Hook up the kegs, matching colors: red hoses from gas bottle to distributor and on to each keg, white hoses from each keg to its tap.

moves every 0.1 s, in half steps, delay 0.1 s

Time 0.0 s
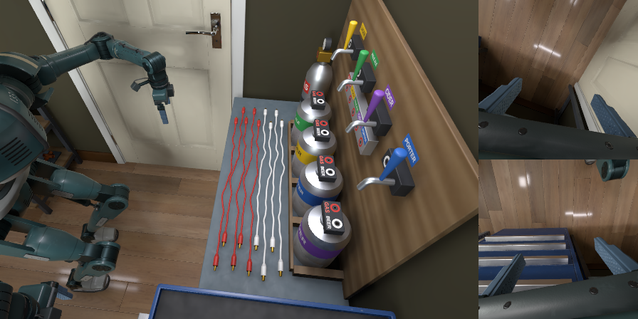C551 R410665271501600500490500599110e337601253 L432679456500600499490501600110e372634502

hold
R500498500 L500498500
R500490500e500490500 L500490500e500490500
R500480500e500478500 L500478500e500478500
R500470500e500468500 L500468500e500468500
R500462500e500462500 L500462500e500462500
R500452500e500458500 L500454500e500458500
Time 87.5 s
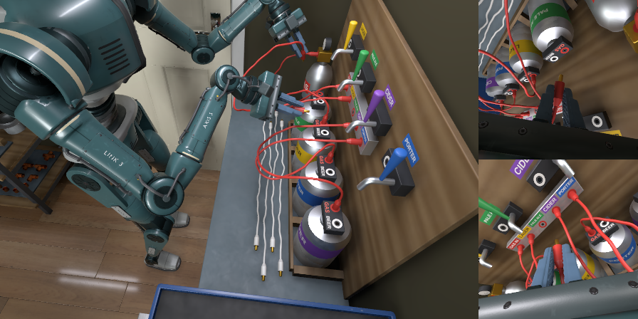C551 R547616389591541503479553418014e460627330 L560620461555570454581467549014e469628487

R584526534508476505500 L566568481474478517500
R585530519506480504500 L559570481476476516500
R580526507505488502500 L551568482479476517500
R569520501503494501500 L541560484482478515500
R549514498 L527544487487484511500
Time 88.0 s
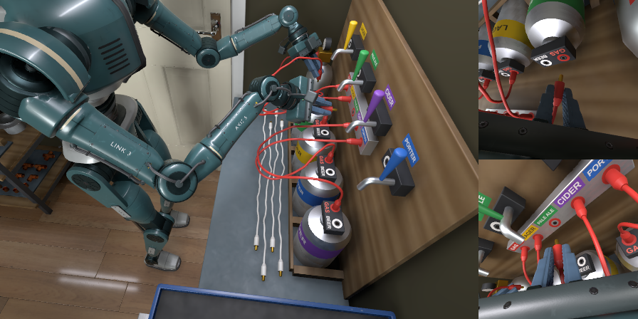C551 R569622396588543520491557418014e468619334 L575636455554567449572493569014e475625477

R530510495501498502500 L516530492491488506500
R513504495 L507514497
R505500496500500500500 L502506499499498503500
hold
R500502500
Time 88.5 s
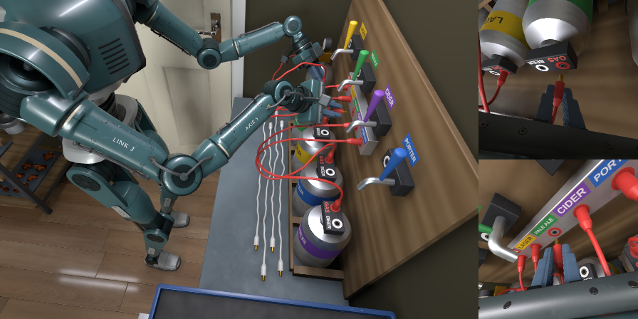C551 R574623396587544521491557418014e471616336 L579642454555567450567500574014e477625474

hold
hold
hold
R500502500
hold
hold
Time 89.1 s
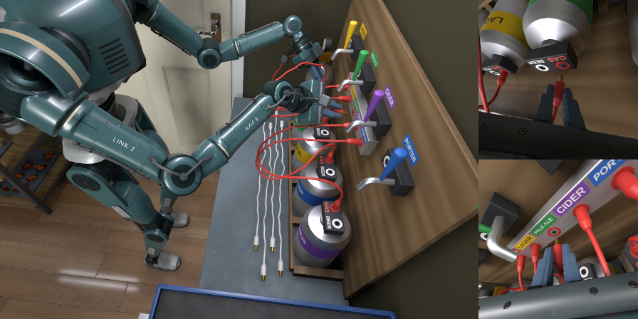C551 R574623396587544521491557418014e471616336 L579642454555567450568500574014e477624474

hold
R509498501 L502510499
R515496500 L503518497
R519496499 L503520497
R516498498 L502518499
R518500497 L500518500
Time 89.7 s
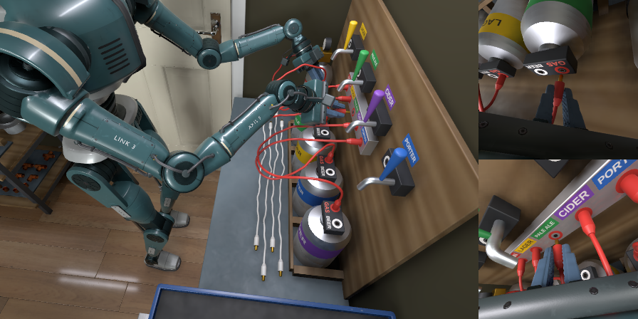C551 R577623396587544521491557418014e472615337 L579645454555567450568500574014e477625473

R517500500 L498518501499500498500
R513500499 L500512500
L502510499
hold
hold
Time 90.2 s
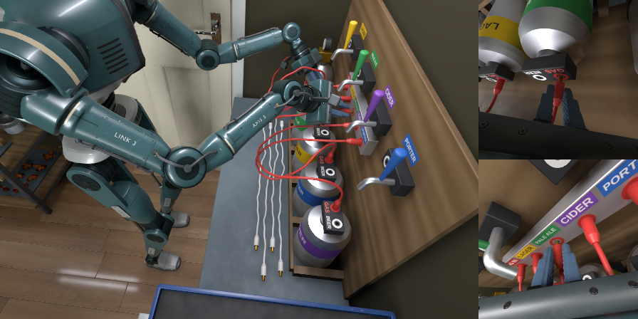C551 R580623395587544521491557418014e474613339 L579647454556566449568500574014e476626473

R514500497499502498500 L500520500501500504500
R523500493 L497532499502500506500
R531500490499504496500 L497544499504500509500
R532500488 L495552498504502511500
R538502483 L492562497506502515500
R542502481498506494500 L490572497507502517500
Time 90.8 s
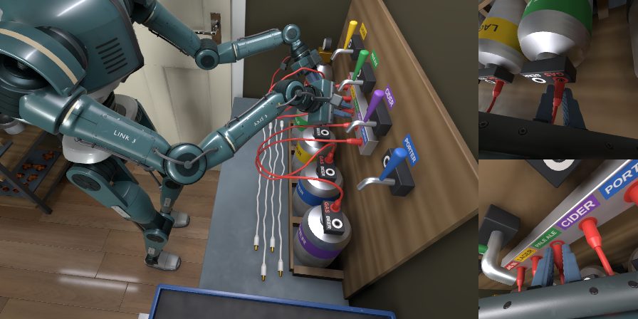C551 R581623395587544521491557418014e475612340 L579649454556566450567499574014e476625473

R536502482 L490572497
R534502482 L490562497
R523500489499504496500 L495544498505502513500
R512500493499502498500e496508501 L497526499503502507500
R507500497499500498500 L500512500501500504500
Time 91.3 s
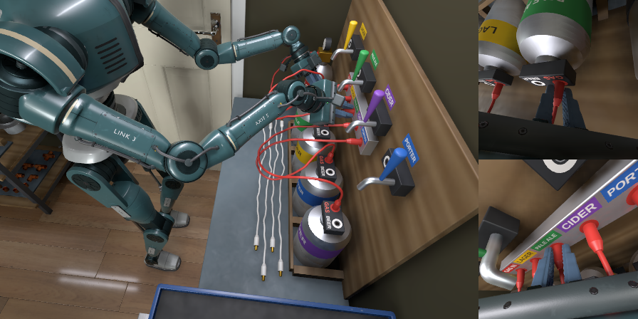C551 R582623395587544521491557418014e475611341 L579650454556566450567499574014e476625473

R502500499 L500504500501500502500
R502500499 L502502499
R502500499500500500500 L502502499500500500500
hold
hold
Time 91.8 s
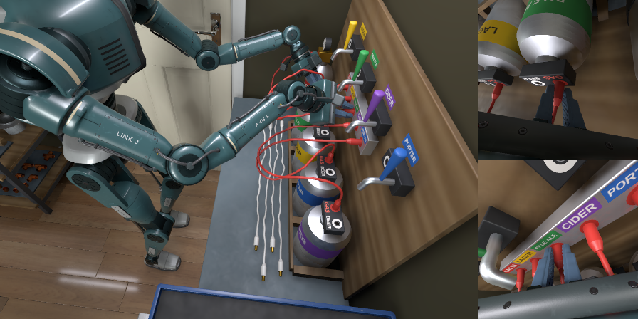C551 R582623395587544521491557418014e475613340 L579650454555567450568500574014e475626474

R502500499500500500514 L502502499500500500514
hold
R500500500
hold
hold
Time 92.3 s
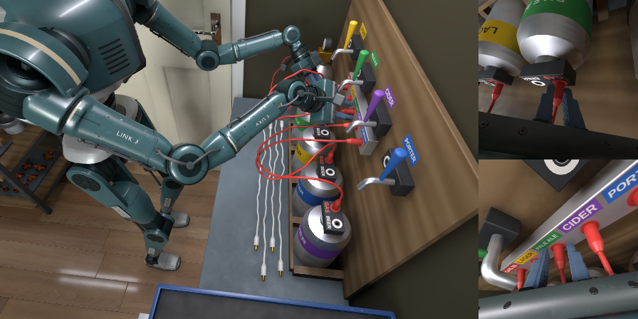C551 R582622395587544521491557418028e475613340 L579650454555567450568500574016e475626474

hold
L498498501
R491496499 L493492505
R481492495 L487486511
R462484491 L477470518
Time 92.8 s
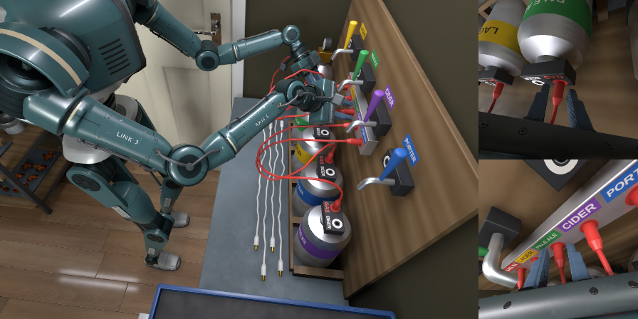C551 R581622395587544521491557418028e474613340 L578649454555567450567500574028e475626474

R447476486 L465456525
R433472481 L456444530502502499500e481514516
R425472478499502498500 L448438531501504497500
R421476475499506496500 L444436528504510494500
R422476470499510492500 L442436527509516490500
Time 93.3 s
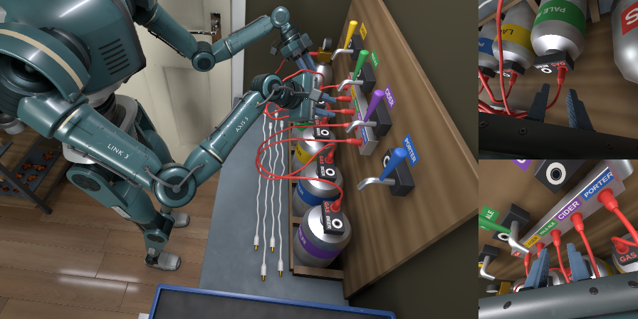C551 R565615390588543520491556418028e469618330 L567636461555566449569498573028e470630478

R420480467497514486500 L437436527515520483500
R422484464496520484500 L434438524518524480500
R421490462496524484500e450538487 L430444519522526479500
R422494460496526484500e447538491 L427452518524524480500
R421502456499526486500e446536489 L422462513527522481500
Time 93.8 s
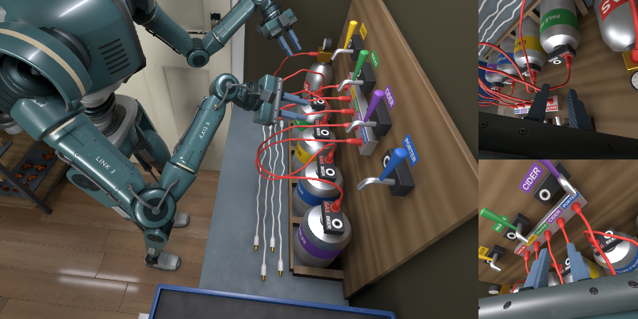C551 R544611381595532504484555418028e457626323 L550619468556565449579475556028e464632487

R422508453499528487500 L416474511529518482500
R424516453500528489500 L416494509532516483500e438512550
R425522456502530493500 L414512506535514486500e425508555
R427534456501530497500 L420534503535514491500e420510542
R431544456501530502500 L428550502536512494500e418512526
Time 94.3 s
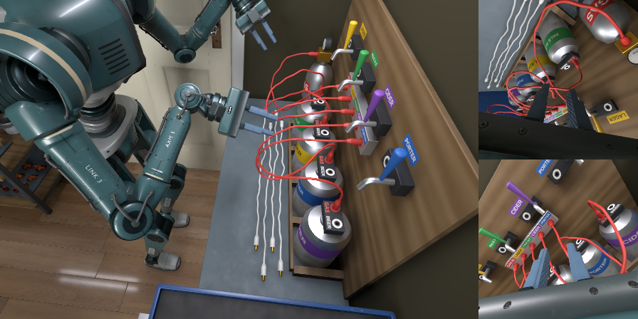C551 R524614369595523480470558424028e443634320 L528617471560570461580450533028e449635499

R438554456500530506500 L437566503538508498500e419512519
R443562458502530510500 L443574503539506500500e420508516
R449572462501528514500 L452582504537506503500e428504513
R456578465502526516500 L459586505538506504500e436498512
R464582469501524519500 L466588507540504508500e449496511
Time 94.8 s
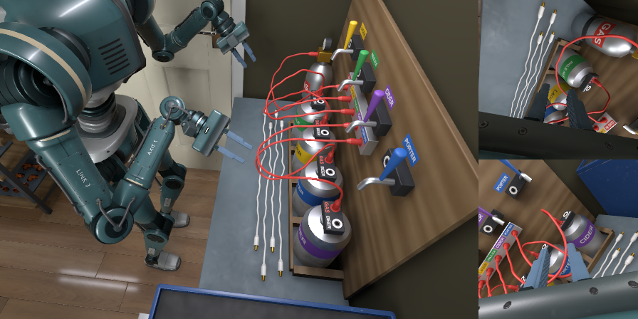C551 R508630358585531457447555435028e430640320 L513636472558579483581442509028e428637504

R469586471500522522500 L472590506538504509500e461494509
R477586475500522522500 L480590508536504510500e474496504
R482588477500522522500 L484592508537504511500e487500501
R490590480498520522500 L493592509537504513500e502504495
R496592480498518522500 L500592511537504513500e515508488
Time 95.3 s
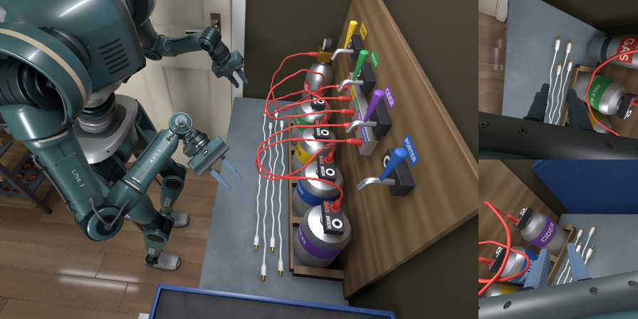C551 R501653351567545441426543449028e422643323 L507660474551586509586451486028e418636506

R502590482499518524500 L511590511537506513500e527512481
R507588484499518524500 L521586511536506514500
R515586488497518525500 L533580513536506516500
R523584489496518523500 L543576516534506517500
R533578491496516523500 L553566516534506517500
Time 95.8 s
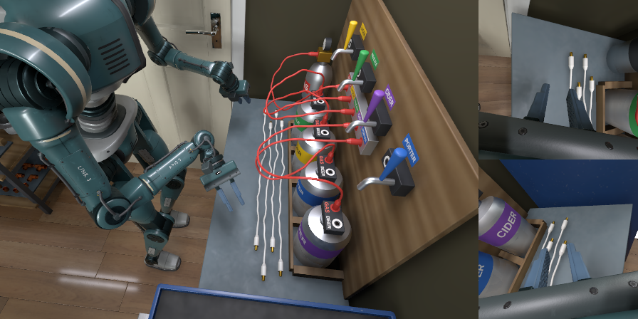C551 R503677347545556430411524462028e424645331 L512683476540584536590471468028e427639501

R539574491497516525500 L562558516534506517500
R543564494496514523500 L566546515533506517500
R543554494495514521500 L561536513527506515500
R533540498498510516500 L549524509520504512500
R523524498498506511500 L533514507514504508500
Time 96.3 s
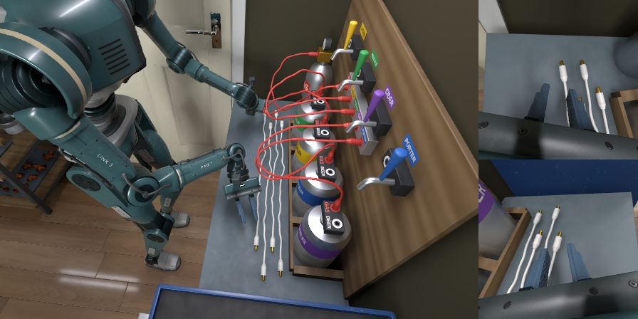C551 R514694345523560423403503474028e439643346 L528696480531576557590495457028e446640489

R510512498 L517506504508502503500
R504502499
hold
hold
hold
hold
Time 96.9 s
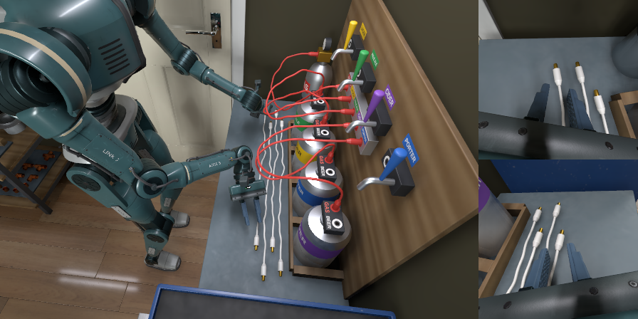C551 R516696345519560423403500476028e445641350 L531697481530574560590500456028e452639485

R503506490 L504506509
R504512477 L510514520
R508520460500502500500 L517524532
R511526451 L522530539498500501500
R510530455 L519534538
R505532468 L515534526
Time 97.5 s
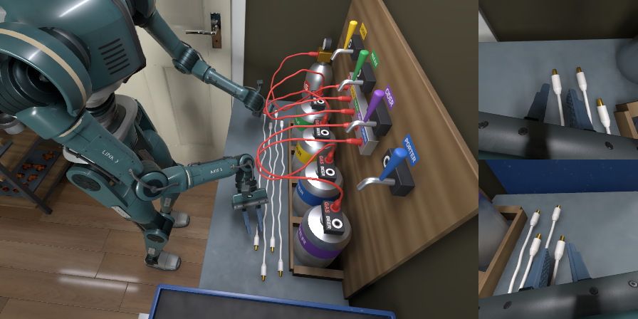C551 R517700338519560422403500477028e446640347 L534702487529574560590500456028e453638486

R502530484 L507530512
R500526496 L503524503
R501518502 L500518500
R500512500 L499510498
L499504498
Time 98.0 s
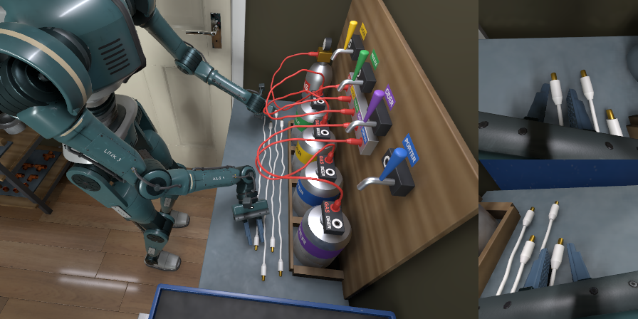C551 R518707333519560422403500476028e448639349 L536709490529575560590500456028e456638484

hold
hold
R499504498500500500471
L499506498
hold
hold
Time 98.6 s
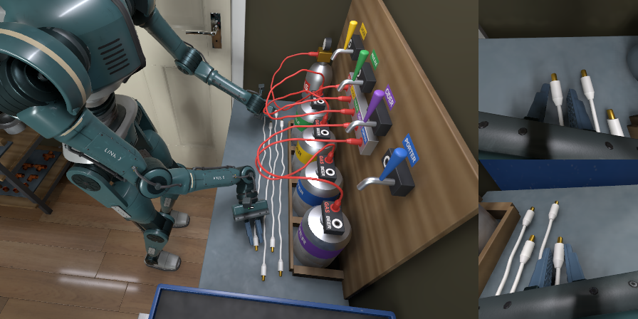C551 R518707333519560422403500477015e448639349 L536709490529574560590500456028e456638484

hold
hold
L499506498498500501471
hold
hold
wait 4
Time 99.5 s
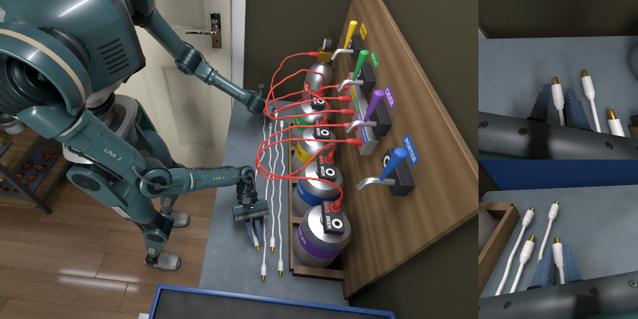C551 R518707333519560422403500477014e448639349 L535709490529574560590500456019e456638483

L502506499
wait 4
R498496501 L497498499
R494484502 L490486497
R484466502 L474470493
R474452504502500499500 L456458485
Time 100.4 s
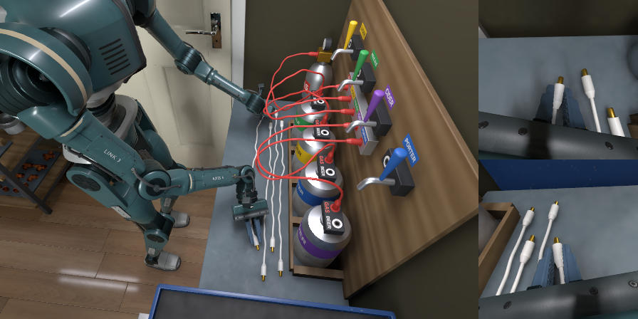C551 R518706334519560422403500476014e447640347 L535708490529575560590500456014e455638485

R464448506502496499500 L440456468497500497500
R457448510504494499500 L430460448493498492500
R449450511507490495500 L431462428485496484500
R445454513508486493500 L439462416479494478500
R447454512510484492500 L453458407473492476500
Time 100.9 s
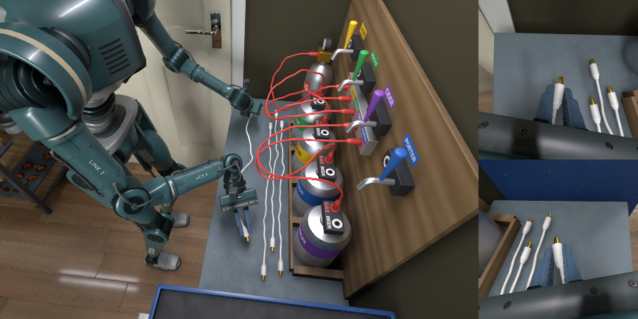C551 R508693336524562426404503472014e433644336 L520697479533576556590491457014e441641491

R456450513510486492500 L464450402472492477500
R471442509510484492500 L475440402471494475500e464516469
R486436508508484493500 L481434407471496475500
R500430504508484493500 L487426411469496476500
R510428505507484491500 L490422414467496476500
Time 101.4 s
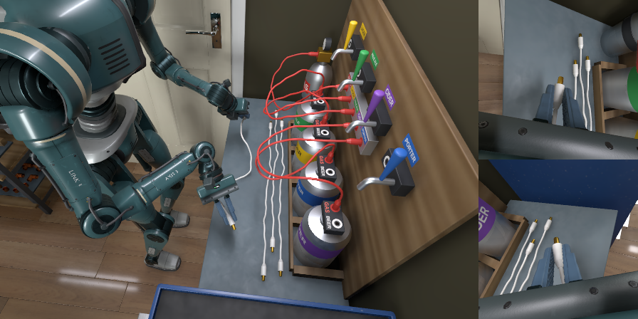C551 R498678338539566436410513459014e420644325 L511682455548579538587462469014e430645486

R519426503507482491500 L494416419467496476500
R520426503507482491500 L495412420468498478500
R520426503507482491500 L498410423466498479500
R522426502505482492500 L503408426467498481500
R523428504504480494500 L506406427467498481500
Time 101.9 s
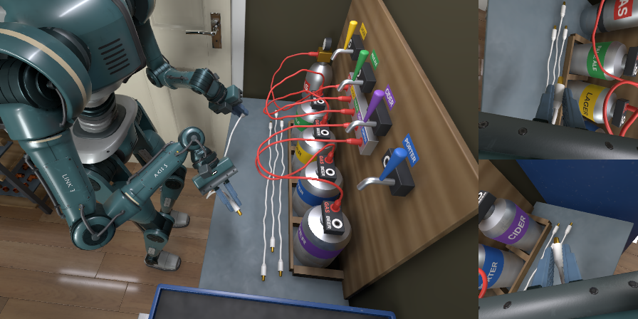C551 R502659339554566448419523446014e421640317 L509660433564575516577438488014e428648476

R525428503504480494500 L508406426465498482500
R527428502503480492500 L511408425464498484500e531498441
R529426502502480493500 L515408423462498485500e548492447
R529428504502480493500 L521412421461498487500e560486451
R531430503502480495500 L527416421461498489500e559480447
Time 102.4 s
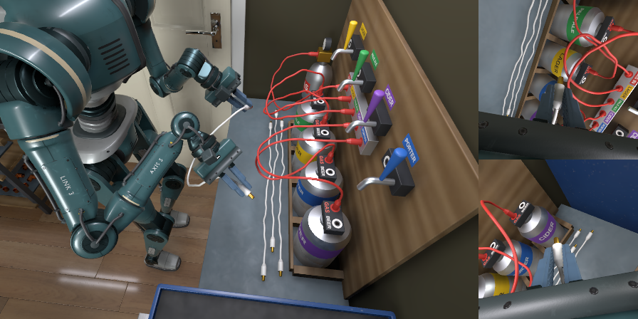C551 R509639340566564461432530433014e427636311 L511635413575566495566426512014e436647461

R535432501500480496500 L534422416461498494500e565474447
R539432500500480494500 L539428414462498496500e570468453
R543436500500480494500 L548438413461496498500e575462460
R548440501500480496500 L556448412460494503500e556462450
R551446499499480496500 L563464413462492506500e546460448
